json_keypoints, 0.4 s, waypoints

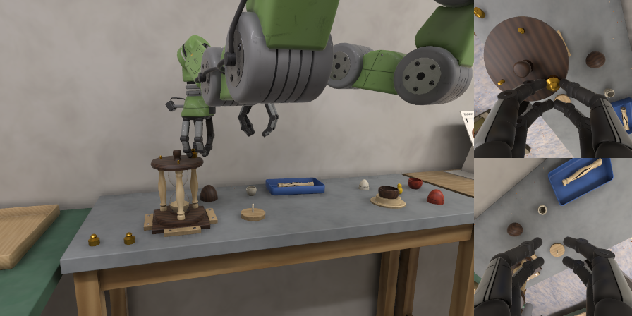R 592 -175 227, 0 1 -100, -82 -58 0, 32, tips 19 -24 146, 18 24 146, -18 24 146, -18 -23 146. L 598 30 186, 0 0 -100, 58 -81 0, 18, tips 20 16 147, 18 -17 147, -18 -5 143, -18 7 143. Base. Camera -131 440 334, 79 -58 -20, -60 -80 -1
{"right": {"points": [592.2, -176.2, 347.2, 613.5, -160.2, 227.3, 570.9, -190.3, 227.1], "thumb": [18.5, -23.9, 146.3], "index": [18.4, 24.3, 146.0], "middle": [-18.4, 23.5, 146.4], "ring": [-18.4, -23.4, 146.3]}, "left": {"points": [598.4, 29.9, 306.2, 609.3, 14.8, 186.2, 587.4, 45.4, 186.2], "thumb": [19.5, 16.5, 146.7], "index": [18.4, -17.2, 146.6], "middle": [-18.4, -5.2, 143.3], "ring": [-18.4, 7.4, 143.5]}, "base": [0.0, 0.0, 0.000]}

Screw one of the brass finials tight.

{"right": {"points": [592.5, -176.1, 347.0, 613.8, -160.0, 227.1, 571.1, -190.2, 226.9], "thumb": [18.5, -24.6, 146.4], "index": [18.4, 24.2, 146.0], "middle": [-18.4, 23.0, 146.3], "ring": [-18.4, -23.5, 146.2]}, "left": {"points": [597.4, 31.2, 306.3, 603.1, 21.5, 186.3, 591.5, 41.4, 186.3], "thumb": [19.2, 10.6, 144.8], "index": [19.4, -9.8, 144.4], "middle": [-18.4, -3.2, 142.8], "ring": [-18.4, 5.4, 142.9]}}
